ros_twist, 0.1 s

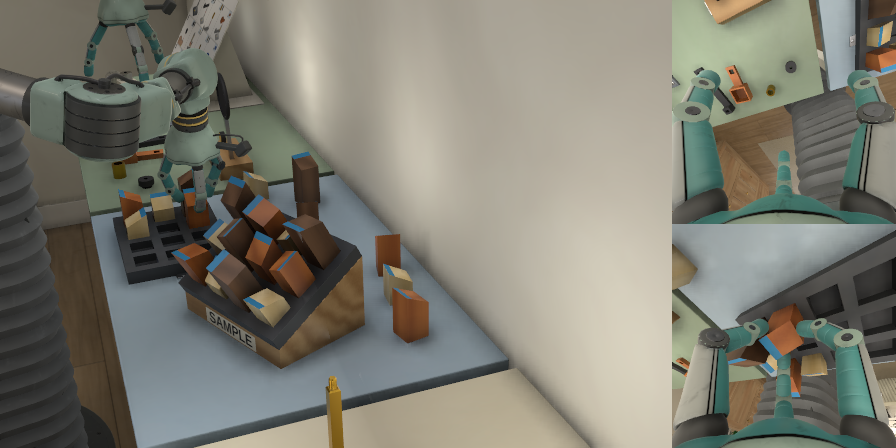R 449 -255 73, 2 22 -97, -94 -33 -10, 39, tips 0 -29 147, 22 12 146, -25 14 147. L 446 34 241, 0 0 -100, 0 -100 0, 142, tips 0 82 147, 71 -41 147, -71 -41 147. Base. Camera 5 -1627 681, 42 80 -43, 87 -48 -5

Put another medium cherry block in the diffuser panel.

right_twist: {linear: {x: -0.003, y: -0.002, z: -0.006}, angular: {x: 0.00, y: 0.00, z: 0.00}}
right_gripper: {position: 0.044}
right_thumb: {thumb_x: 0.000, thumb_y: -0.015, thumb_z: 0.001}
right_index: {index_x: 0.010, index_y: 0.010, index_z: 0.000}
right_middle: {middle_x: -0.016, middle_y: 0.013, middle_z: 0.004}
left_twist: {linear: {x: 0.000, y: 0.000, z: 0.000}, angular: {x: 0.00, y: 0.00, z: 0.00}}
left_gripper: {position: 0.142}
left_thumb: {thumb_x: 0.000, thumb_y: 0.000, thumb_z: 0.000}
left_index: {index_x: 0.000, index_y: 0.000, index_z: 0.000}
left_middle: {middle_x: 0.000, middle_y: 0.000, middle_z: 0.000}
cmd_vel: {linear: {x: 0.000, y: 0.000}, angular: {z: 0.00}}
